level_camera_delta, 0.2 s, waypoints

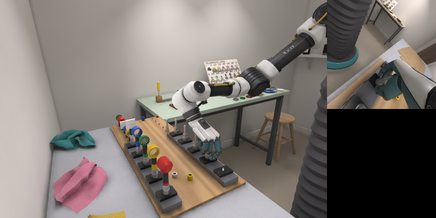R 151 396 602, 0 100 -1, 69 -1 -73, 25, tips 16 27 124, 23 67 125, 6 67 125, -10 40 66, -21 39 59. Base. Camera 459, -1 34 94, 100 4 0

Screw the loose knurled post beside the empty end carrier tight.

R501499499501469499499t500499500i500500500m500500500r500501501l500500500 B500500500
